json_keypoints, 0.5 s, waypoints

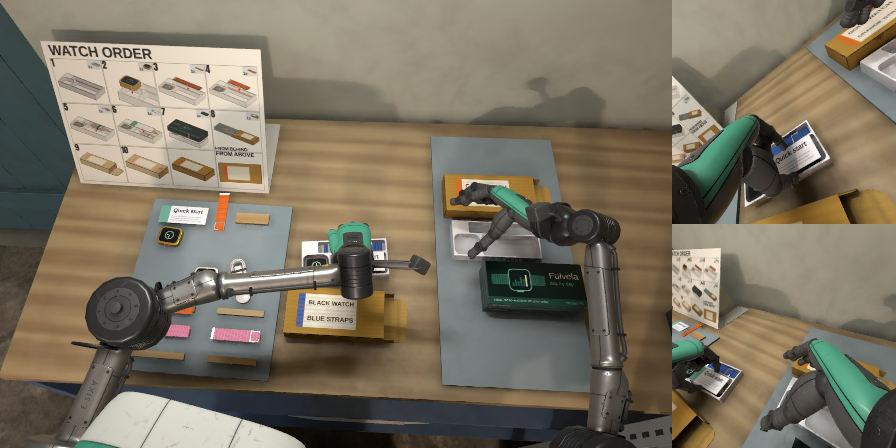R 615 -351 112, -14 62 -77, 98 20 -1, 96, tips 16 -8 124, 21 100 126, 4 105 125, -12 104 121, -28 102 103. L 572 -159 39, 2 0 -100, -100 -9 -2, 24, tips 14 -18 125, 15 -69 126, 7 -45 65, -10 -42 57, -22 -41 52. Base. Camera 186 -154 907, 47 4 -88, 6 -100 -2
{"right": {"points": [631.5, -425.7, 205.2, 558.4, -363.1, 113.0, 672.0, -339.6, 111.8], "thumb": [15.6, -8.4, 123.8], "index": [20.5, 99.9, 126.0], "middle": [4.3, 105.3, 124.9], "ring": [-12.2, 103.7, 121.4], "little": [-27.8, 102.4, 103.3]}, "left": {"points": [569.8, -158.9, 158.5, 549.9, -160.9, 38.1, 593.8, -156.7, 38.9], "thumb": [14.1, -17.7, 124.5], "index": [15.3, -68.9, 125.7], "middle": [6.6, -44.7, 64.5], "ring": [-9.7, -42.0, 57.5], "little": [-21.6, -40.7, 52.4]}, "base": [0.0, 0.0, 0.000]}

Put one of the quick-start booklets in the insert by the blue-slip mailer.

{"right": {"points": [631.6, -425.6, 205.3, 562.9, -362.3, 112.9, 667.5, -340.5, 111.9], "thumb": [15.2, -7.4, 124.8], "index": [21.4, 100.7, 125.6], "middle": [4.3, 101.3, 125.4], "ring": [-12.2, 101.2, 121.4], "little": [-27.7, 101.0, 104.4]}, "left": {"points": [569.7, -158.9, 158.5, 546.5, -161.2, 38.1, 597.3, -156.4, 39.0], "thumb": [14.3, -12.3, 124.5], "index": [15.2, -74.5, 125.6], "middle": [6.6, -44.8, 64.5], "ring": [-9.8, -41.5, 58.0], "little": [-21.3, -40.7, 52.3]}}
